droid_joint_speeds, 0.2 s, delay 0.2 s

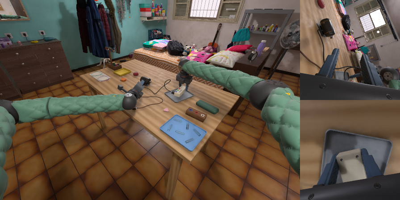R joints 87 14 -95 52 78 -77 66, 1074 -76 49, 23 -10 -97, -43 -90 -1, 44. L joints 71 55 -86 119 -15 -62 -33, 860 220 164, 100 -5 -6, 2 -60 80, 44. Torso joints 552. Camera 151 20 567, 80 15 -58, 19 -98 0

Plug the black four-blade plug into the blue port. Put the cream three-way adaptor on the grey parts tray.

[-0.04, -0.01, 0.01, -0.04, -0.02, 0.03, -0.02, 0.69, 0.00, 0.00, 0.00, 0.00, 0.00, 0.00, 0.00, 0.60, 0.000]
